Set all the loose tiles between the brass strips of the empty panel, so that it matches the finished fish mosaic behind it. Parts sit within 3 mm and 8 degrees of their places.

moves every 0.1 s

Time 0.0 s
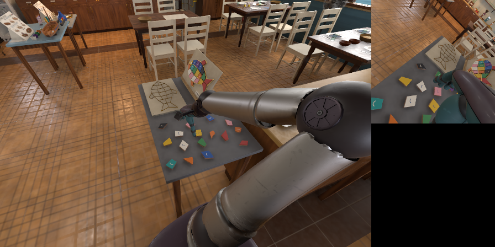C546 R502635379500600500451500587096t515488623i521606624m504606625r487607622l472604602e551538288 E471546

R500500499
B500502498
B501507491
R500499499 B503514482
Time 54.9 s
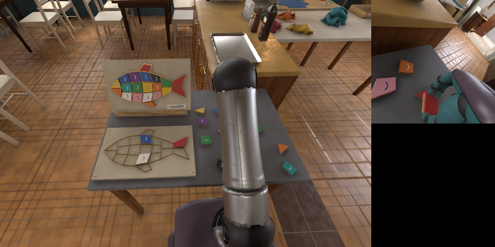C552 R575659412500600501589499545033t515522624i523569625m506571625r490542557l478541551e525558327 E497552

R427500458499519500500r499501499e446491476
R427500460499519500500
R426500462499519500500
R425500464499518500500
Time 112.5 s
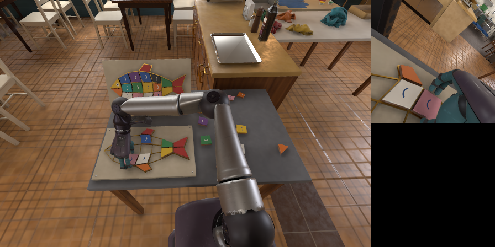C552 R439667332497600501494500400053t515513624i524581625m507581626r490542556l478542551e524597347 E497552

R512480498500502500500t500508500i499496500m500495499r500498509l501497508
R524477497500504500500t500504500m500497500r500499508l500499507
R542481497500507500500t500504500m500498500r500500502l500500502
R557488496500509499500t500499500m499500500r500500501
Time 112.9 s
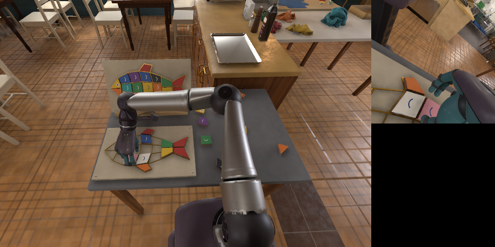C552 R448660332497600501488501401044t515518624i523577625m507577625r490540566l479539559e532592346 E497552

R569495496500511499500e573486492
R576498495499513499500
R579500495499514499500
R580499494499514499500m501500500
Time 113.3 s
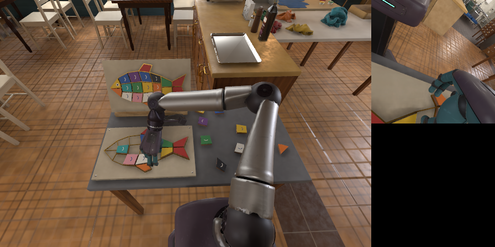C552 R473659331498600501473501404045t515517624i523577625m506577625r490540566l479539560e558586342 E497552

R580500494499513499500
R580499494499513499500
R580500495500513499500e573492448
R580499495500513499500
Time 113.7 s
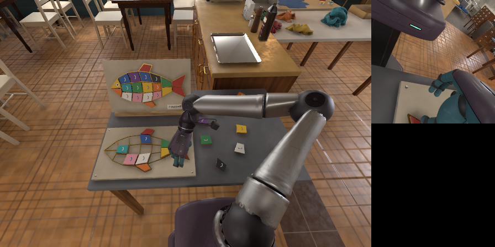C552 R497659329499600501460500408045t515517624i523577625m507577625r490540566l479539560e585582327 E497552

R580500495500513499500
R579501495499513499500
R574507495499512499500
R567513495499511499500
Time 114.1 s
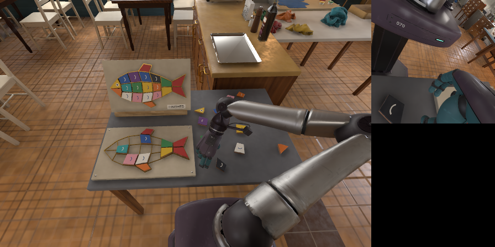C552 R527660328499600501445500416045t515517624i523577625m507577625r490540566l479539560e604580305 E497552

R551518496499509499500
R536518497500506499500
R519512498500503499500e509507488
R508506499
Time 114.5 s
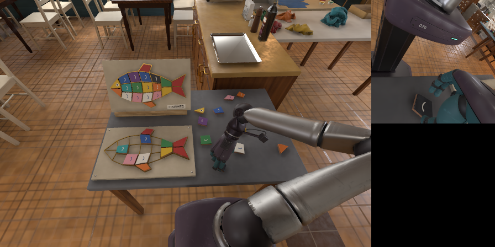C552 R539666327500600500439500420045t515517624i523577625m507577625r490540566l479539560e611582294 E497552

hold
hold
hold
R499508500500501500500
R499515500t500505500i500495500m500495500
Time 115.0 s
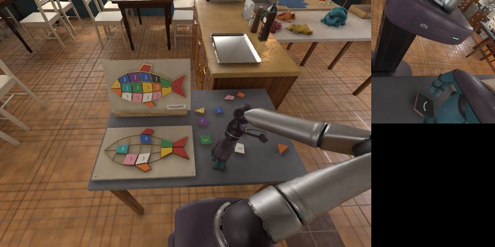C552 R539666327500600500439500420045t515517624i523577625m507577625r490540566l479539560e611583294 E497552

R499517499
R499511499t500505500i500495500m500495500
Rt500504500i500495500m500495500
Rt500504500i501495500m500501500
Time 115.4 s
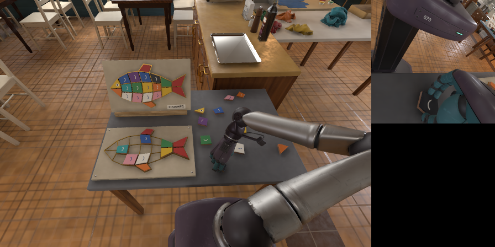C552 R539671327500600500439500421035t515522625i523571625m507572625r490540566l479539560e612585296 E497552

Rt500499500i500495500
Rt500504499i500499499m500497499
Rt501510498i499497499m499494499r500500498l500501498
R500499499t501515496i499495498m499492498r500500497l501500497
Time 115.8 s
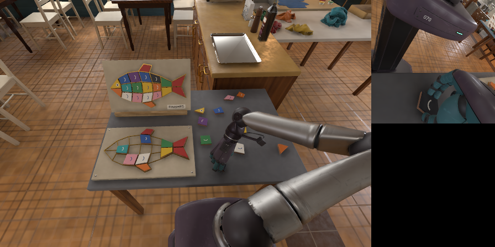C552 R539671327500600500439500421033t515522625i524569625m507571625r490540566l479539559e612585296 E497552

R500493499t501514497i499494499r500500497l501500497
R498487500500500499500r500500497l501501497
R490480503500499499500m500493498r500500497l501500498
R480476507500497500500i500493498r500500497l500500498
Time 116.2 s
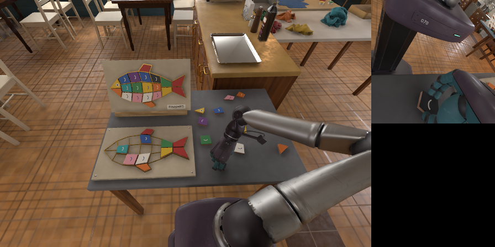C552 R538668327500600500439500421031t515524624i523569625m506570625r490540561l479540555e611583296 E497552

R465475514500493500500r500500497l500500498
R452476519500491500500
R440483523500489500500i499494499r500501497l500501498e462502559
R434491525500488500500e454508564
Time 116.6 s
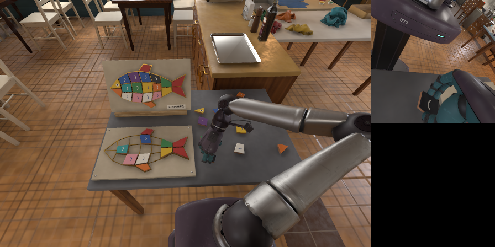C552 R524660333501600500446500416031t515523624i524569625m506570625r490540558l479540553e602581309 E497552

R432497526500487500500
R431499527500487500500r500501499l500501499
R431500527501487501500
R431500526501487501500
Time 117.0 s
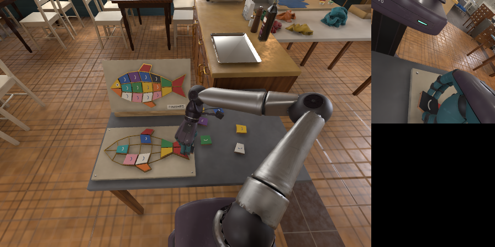C552 R504659341501600499458500409031t515523624i524569625m506570625r490542557l478541551e583585330 E497552

R432500526501487501500r499501499e431517542
R433499526500487500500e428518536
R437500525500488500500e429519529
R443502522501489500500e434516521
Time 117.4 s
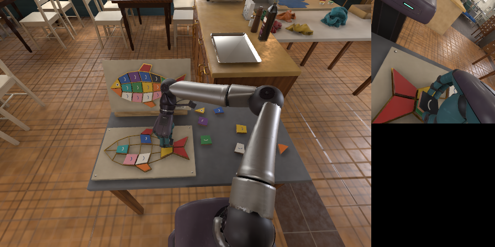C552 R478659352500600499475499403031t515523624i524569625m506570625r490542556l478541551e559590343 E497552

R456507517501492500500
R469511511501494500500
R484510506
R494506502
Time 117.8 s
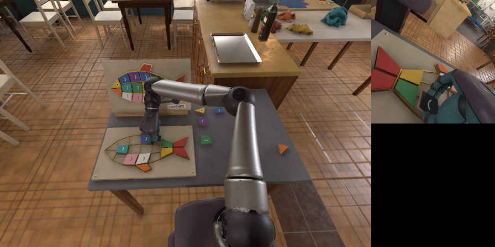C552 R465662357501600499483500401031t515523624i524569625m506570625r490542556l478541551e543595347 E497552

hold
hold
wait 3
R502498499
R503498499
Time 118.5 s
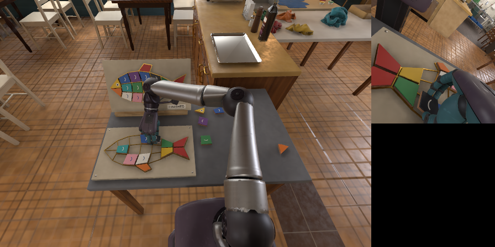C552 R465663357501600500483500401031t515523624i524569625m506570625r490542556l478541551e543595347 E497552

hold
hold
hold
R500504499500499502500
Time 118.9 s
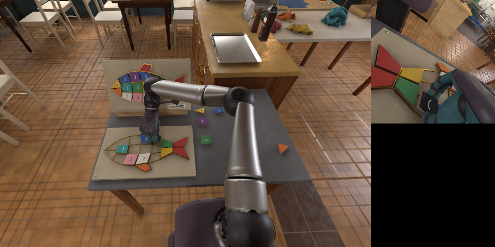C552 R465663357501600500483500401031t515523624i524569625m506570625r490542556l478541551e543595347 E497552

R500509499499498503500
R501512499
R501510500t500509498i499495499m500495498
R501507500t500503500i500498500m500498500
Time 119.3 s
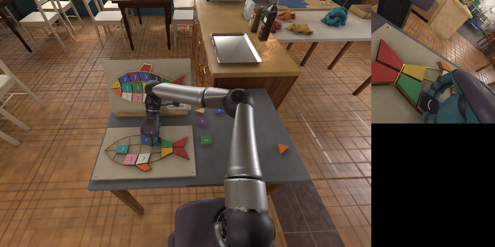C552 R465666357498600499485499401032t515523624i523569625m506570625r490542556l478541551e544598347 E497552

R501504499t500499500i500501500m500501500
Rt500497500i500503500m500503500
R501498499t500496500i500505500m500505500
R501492499
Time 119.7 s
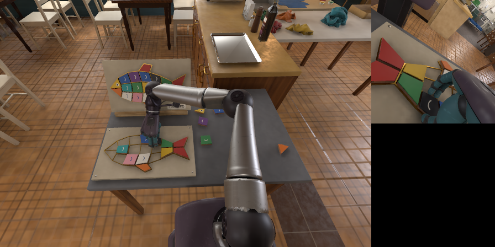C552 R465667357498600499485499401040t515519624i523573626m506574625r490542556l478541551e544598348 E497552

R502486500t500496500i500506500m500505500r500498502l500499502
R509480505500503500500t500491500i500510500m500509500r500498506l501497503
R519477511500507500500l501498505
R534481521500513500500t500494500e532492494
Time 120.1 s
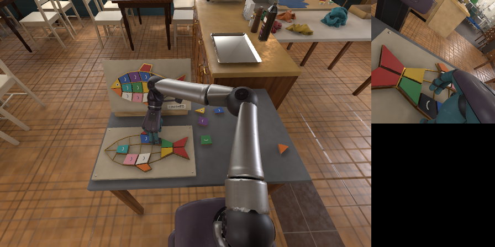C552 R468661359498600499480499402057t515511624i524583626m506583625r490540562l479539555e546595347 E497552

R547489528500518500500r500500502l500500502e542496492
R557496535500522500500r500500502l500500502e548498489
R562499538500524499500r500500502e548498486
R565499540500525499500r500500502l501500502e546498484
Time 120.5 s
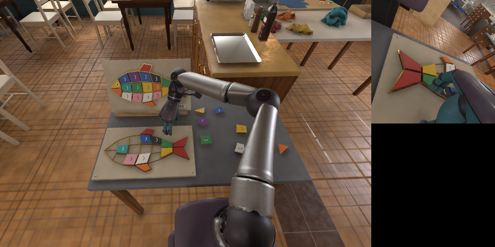C552 R487659371498600499456499410059t515510624i524584626m506584625r490540564l478539558e561593343 E497552

R565499540500525500500r500500502e542502485
R566499541500525500500l500500502e537502485
R565499540500525500500r500500501e533505486
R565499540501525499500
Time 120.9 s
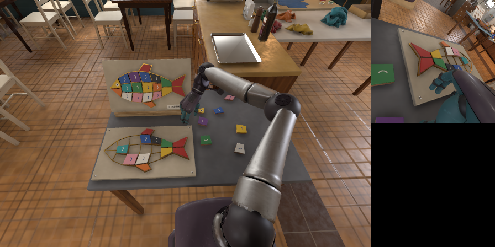C552 R509659386498600500431498427059t515509624i524584626m506584625r490540566l478539560e575594338 E497552

R565500540501525499500
R565500540500525499500
R564501540500525499500
R560506538500523499500
